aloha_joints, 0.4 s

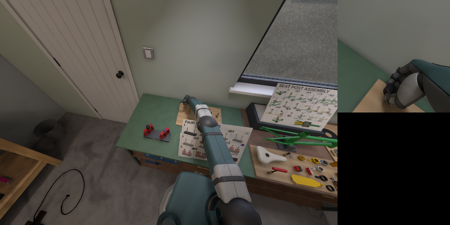R joints -27 89 33 11 16, 775 386 27, 10 24 -97, 96 23 15, 20, tips 14 30 124, 24 65 126, 6 65 125. Torso joints 713. Base. Head 25 52. Camera 8 205 858, 56 26 -79, 42 -91 0
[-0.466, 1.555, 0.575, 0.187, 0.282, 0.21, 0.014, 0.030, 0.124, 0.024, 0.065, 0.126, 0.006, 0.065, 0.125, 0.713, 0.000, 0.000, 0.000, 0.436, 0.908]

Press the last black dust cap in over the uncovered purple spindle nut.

[-0.466, 1.506, 0.632, 0.178, 0.283, 0.05, 0.016, 0.044, 0.121, 0.022, 0.056, 0.124, 0.006, 0.059, 0.123, 0.713, 0.000, 0.000, 0.000, 0.435, 0.908]
